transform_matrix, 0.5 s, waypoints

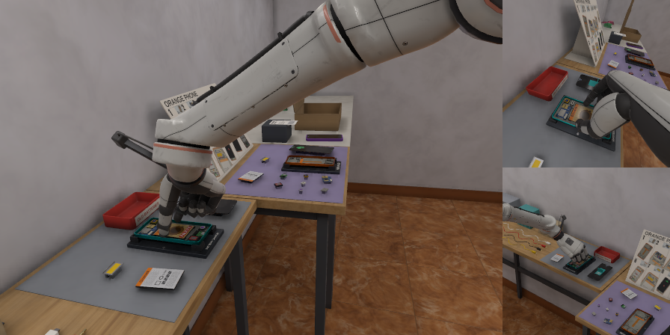R 771 63 48, 39 18 -91, 42 -91 0, 22, tips 21 36 177, 21 97 179, 9 62 106, -14 57 94, -30 55 85. Camera 199 419 409, 63 -69 -35, -75 -66 -5
matrix: 0.820 0.422 0.385 0.771 0.383 -0.906 0.178 0.063 0.424 0.002 -0.906 0.048; gripper: 0.022; thumb: 0.021 0.036 0.177; index: 0.021 0.097 0.179; middle: 0.009 0.062 0.106; ring: -0.014 0.057 0.094; little: -0.030 0.055 0.085

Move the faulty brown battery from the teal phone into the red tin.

matrix: 0.820 0.423 0.386 0.771 0.383 -0.906 0.178 0.064 0.425 0.002 -0.905 0.044; gripper: 0.016; thumb: 0.021 0.041 0.176; index: 0.021 0.091 0.177
